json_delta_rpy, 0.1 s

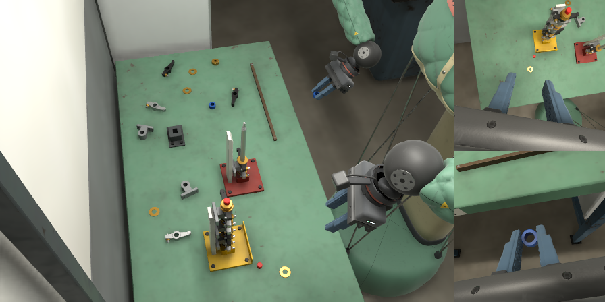R 328 -274 787, 72 5 -69, 7 -100 0, 22. L 574 370 1190, 40 -15 -90, -34 -94 0, 40. Base. Camera 856 728 1981, -12 -56 -82, -98 20 0

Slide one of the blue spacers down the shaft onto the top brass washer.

{"right": {"position": {"x": 17.1, "y": 14.2, "z": 16.5}, "rotation": {"roll": 0.1, "pitch": 0.0, "yaw": 3.0}, "grip": 0.13}}
